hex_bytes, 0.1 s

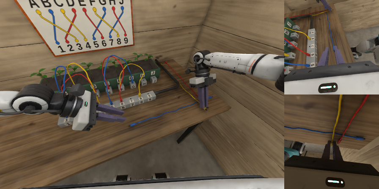R 346 437 311, 21 82 -53, 93 0 36, 11. L -90 366 203, 68 71 21, 29 0 -96, 23. Base. Camera 464, 0 74 67, 100 0 0

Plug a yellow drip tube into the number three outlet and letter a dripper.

7707D274D7F286D7B1FFA800800800800800800D1A800800800
